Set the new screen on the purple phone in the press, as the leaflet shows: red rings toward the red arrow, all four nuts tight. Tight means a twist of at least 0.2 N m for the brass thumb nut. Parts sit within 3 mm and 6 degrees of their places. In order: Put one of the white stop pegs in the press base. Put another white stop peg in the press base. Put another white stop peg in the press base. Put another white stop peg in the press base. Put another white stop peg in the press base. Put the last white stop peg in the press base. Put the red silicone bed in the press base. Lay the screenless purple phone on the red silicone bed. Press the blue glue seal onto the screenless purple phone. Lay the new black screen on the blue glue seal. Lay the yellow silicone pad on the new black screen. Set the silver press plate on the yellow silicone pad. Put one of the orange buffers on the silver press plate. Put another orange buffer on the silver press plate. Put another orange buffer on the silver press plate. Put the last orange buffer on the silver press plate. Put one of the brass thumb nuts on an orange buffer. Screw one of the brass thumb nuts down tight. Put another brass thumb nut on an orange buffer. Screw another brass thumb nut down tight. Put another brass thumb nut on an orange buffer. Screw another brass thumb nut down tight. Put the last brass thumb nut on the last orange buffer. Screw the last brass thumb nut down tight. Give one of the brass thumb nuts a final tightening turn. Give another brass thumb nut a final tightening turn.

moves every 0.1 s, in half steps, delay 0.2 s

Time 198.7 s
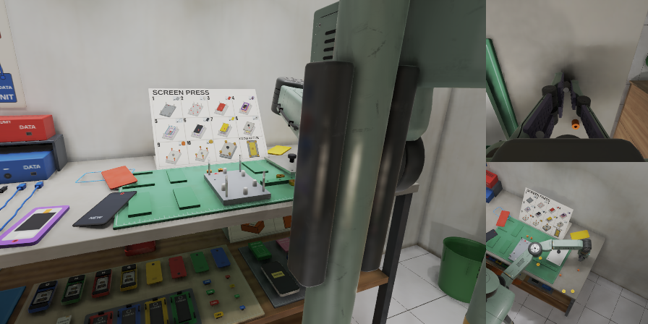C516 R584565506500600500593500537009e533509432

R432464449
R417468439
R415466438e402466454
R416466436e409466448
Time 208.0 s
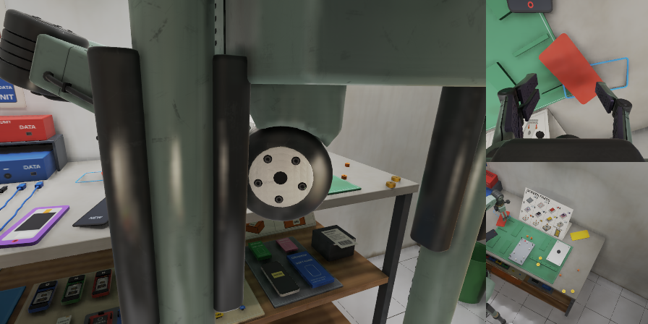C516 R411550440500600499400500499088e432493353

R471508514499444502500
R484504507499470502500
hold
hold
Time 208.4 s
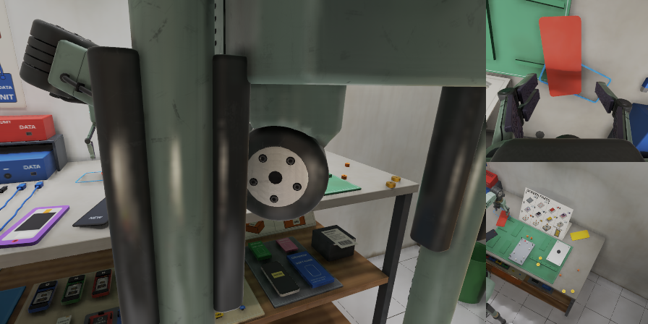C516 R403551445501600499417500444088e434494360

hold
R507510492505500498500
R517522485509500495500
R524534477511502494500
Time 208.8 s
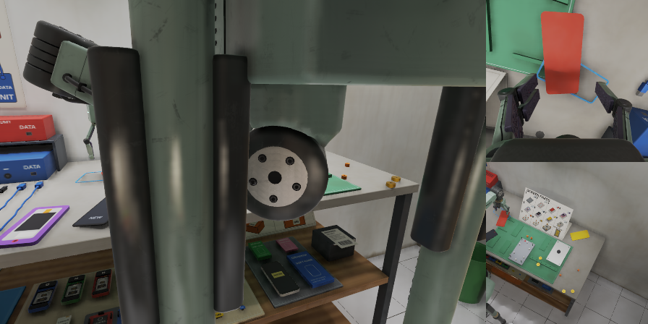C516 R402551445500600499420500440088e434494361

R528540474512504492500
R525542476512504492500
R520538482509502493500
R510534491
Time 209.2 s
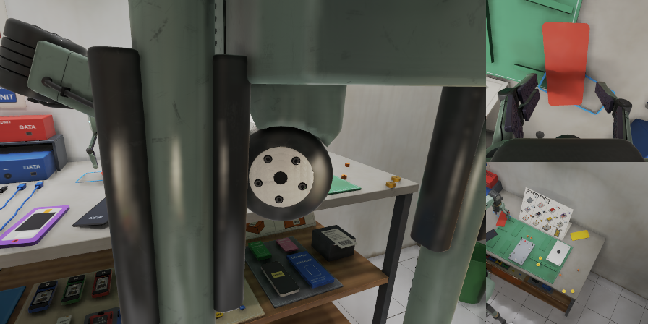C516 R407558441504600507419507441088e430496350

R503528497501500496500
R500518500
R500506500
hold
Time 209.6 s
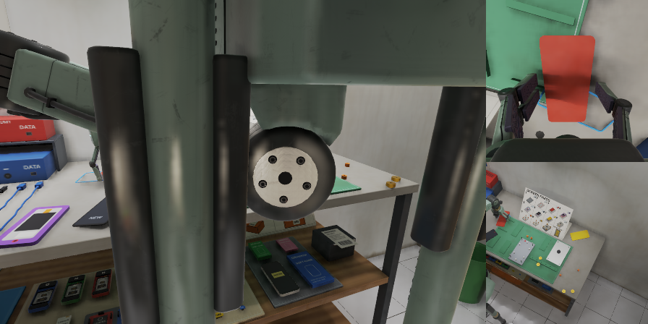C516 R409565438508599511419512443088e428499345

R502498501500500500482
R500500500
hold
hold
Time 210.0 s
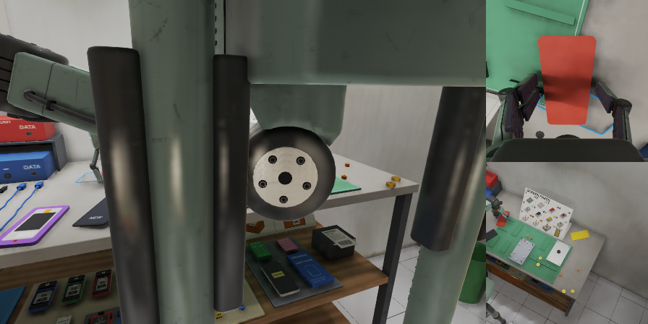C516 R409566438508599511419513443086e428500345

hold
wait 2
R500500500500500500495
hold
hold
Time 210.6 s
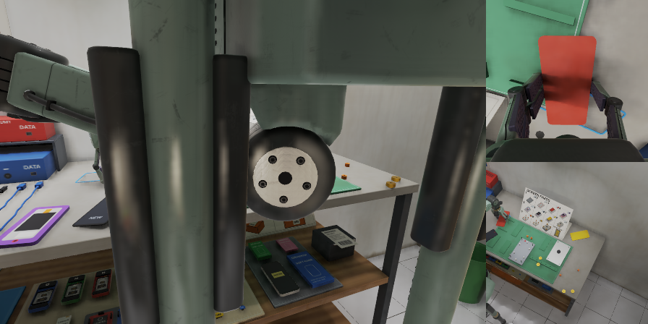C516 R409566438508599511419513443074e428500345

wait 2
R504478500
R516458498499502502500
R553452491499504502500
R588460484497506503500e503480475
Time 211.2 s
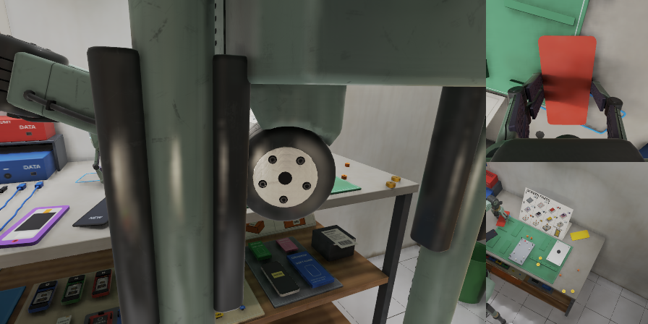C516 R409564438508599511419513443074e428499345

R607466480495508502500e502488475
R609470481496510500500e498504484
R610472479496510500500e499502491
R611472480495510502500e496512500
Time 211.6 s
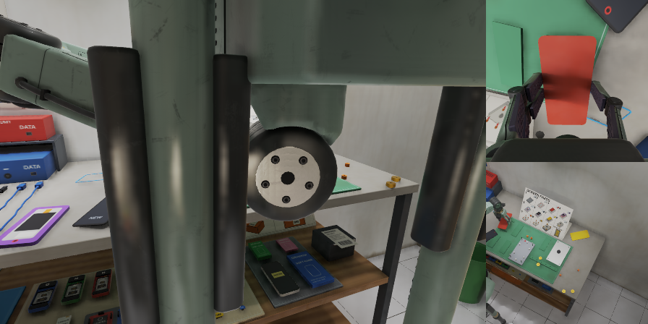C516 R425555436506599509417510446074e429494340

R611470482495508502500e499502508
R609472481496508500500
R611472480496510500500e506490522
R613474481495510502500e503502531
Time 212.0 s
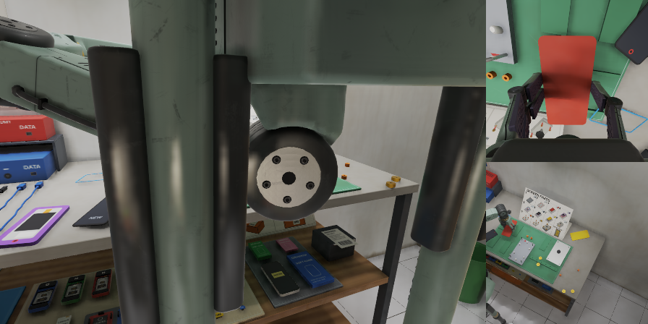C516 R448549432504600506413507451074e429495339

R615478482495510502500e508494540
R615482482495510502500e513484544
R615484482495508502500e510500556
R609490481497508501500e512506561
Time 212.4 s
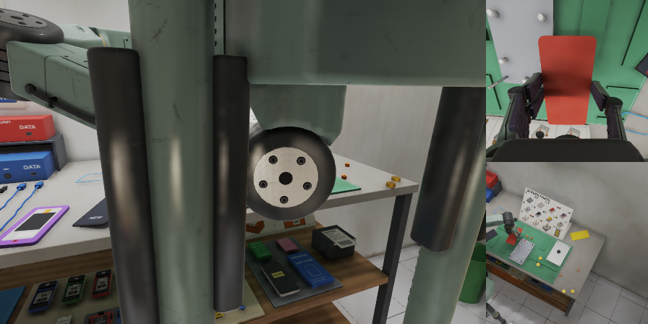C516 R471544427503600503410504457074e430492344

R585522487497508501500
R558554491
R530566495498502499500
R510552497
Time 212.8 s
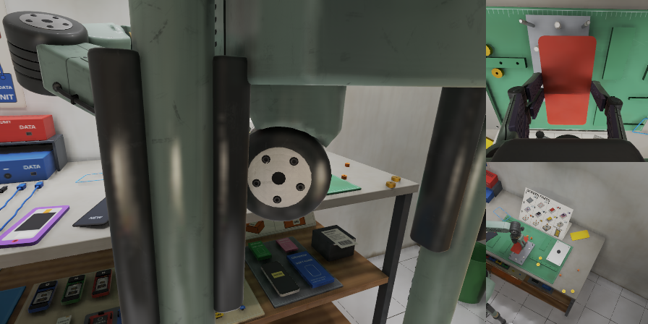C516 R492544424500600501407500462074e433492355

R503530499
R500510500
hold
hold
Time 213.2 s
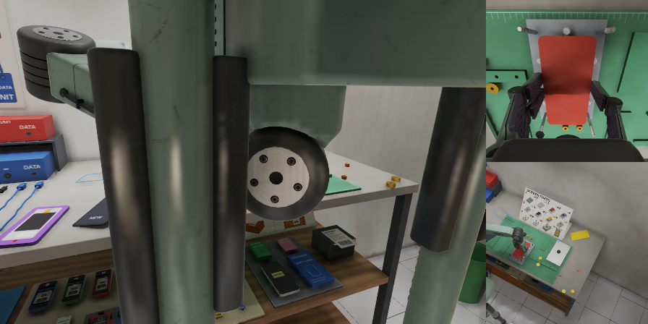C516 R497554423500600500407500463074e433495359

R500512500
R500524500
R500528500
R500524500
R501522498
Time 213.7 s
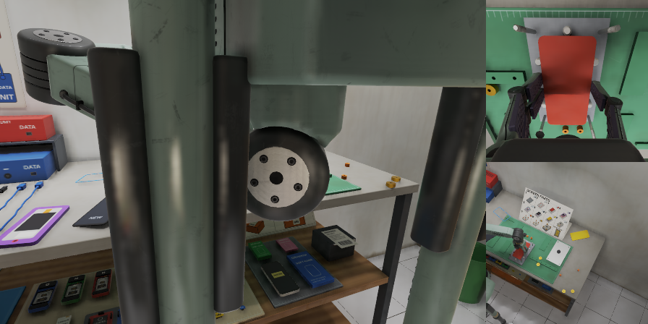C516 R496557423500600500407500463074e432496359

R500520500
hold
R500504500
hold
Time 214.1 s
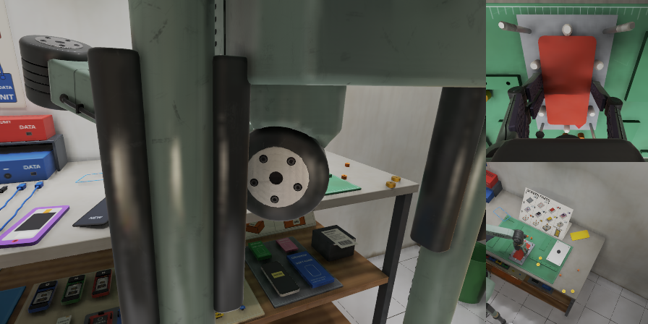C516 R497562423500600500407500463074e432498359

hold
R500500500500500500514
R500500500500500500510
hold
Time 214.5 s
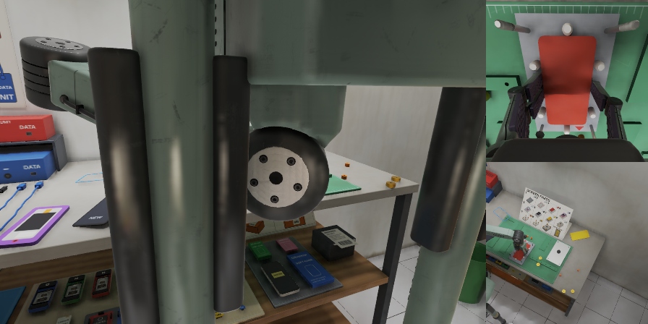C516 R497562423500600500407500463074e432498359

hold
hold
hold
R500478500
R493458497500500500504
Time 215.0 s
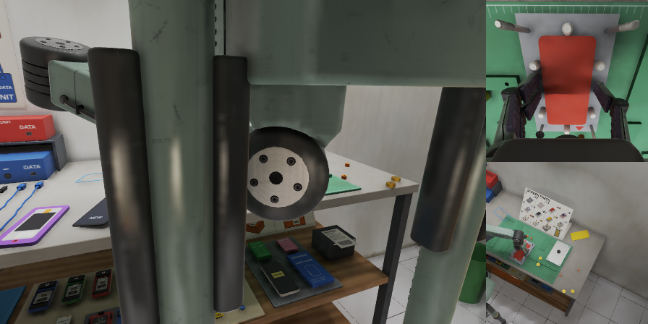C516 R497562423500600500407500463084e432498359

R462458483500502500500
R425474466
R403488457498504499500e472522403
R399496455500506500500e477532402
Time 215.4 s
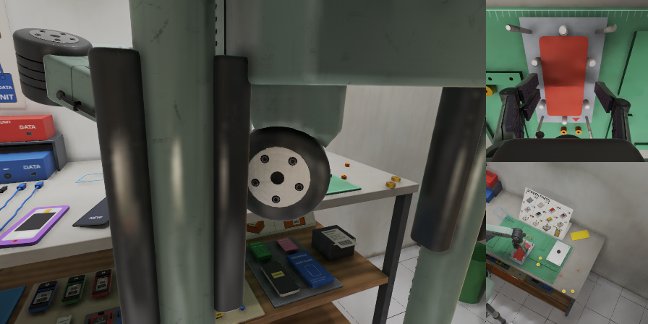C516 R494556422500600500407500464088e431496355

R398502455
R396500452499504502500
R398500455497504501500
R398500455497506501500
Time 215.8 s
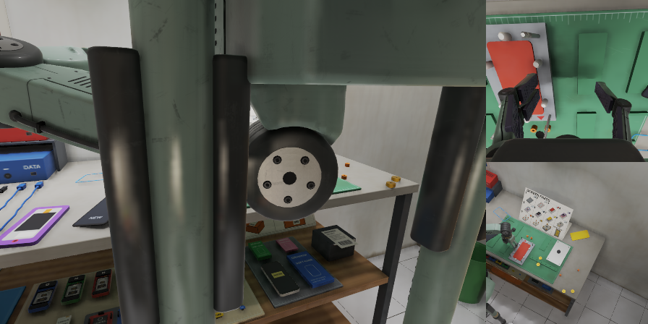C516 R473555412501600501406501467088e426502334

R398500455499506502500
R396500454499504502500
R398500453499504502500e515502435
R396500452499504502500e520486439
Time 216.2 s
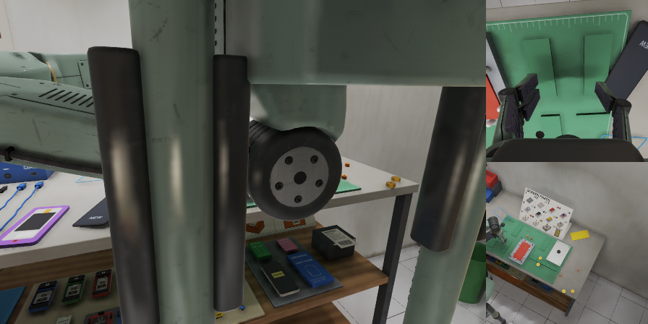C516 R451555403501600500404501470088e427507316

R398500455499504502500e518488449
R396500454499506502500
R396500454
R398498455500504500500
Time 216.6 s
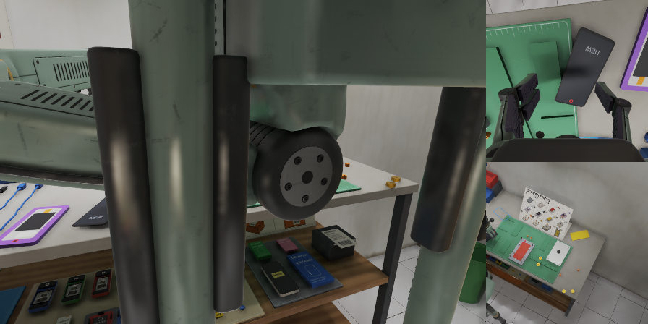C516 R429554393501600500404500473088e430506304

R399500455499504502500
R403500457499504502500
R424500465499504502500
R447500477
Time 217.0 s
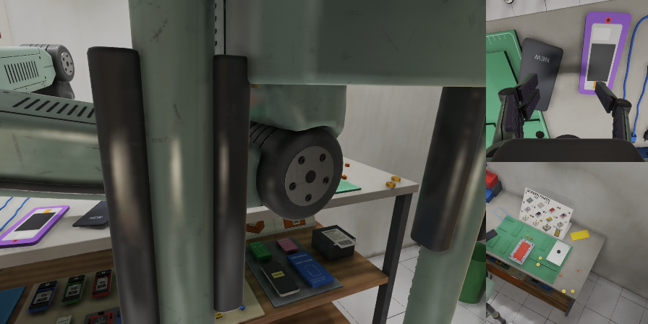C516 R407554383501600500403501477088e432508298

R476500490
R491500496
hold
hold
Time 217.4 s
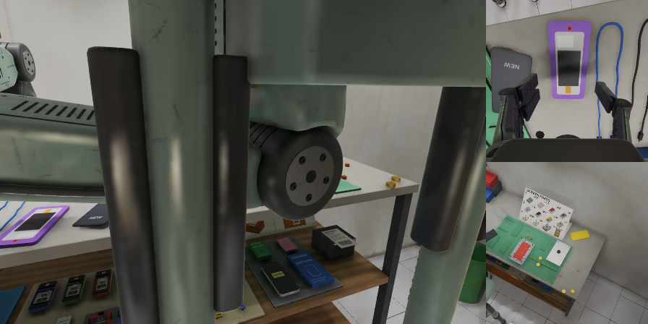C516 R396554378501600500402501479088e432509297

hold
hold
R500518494
R501536486500502500500
R504550480
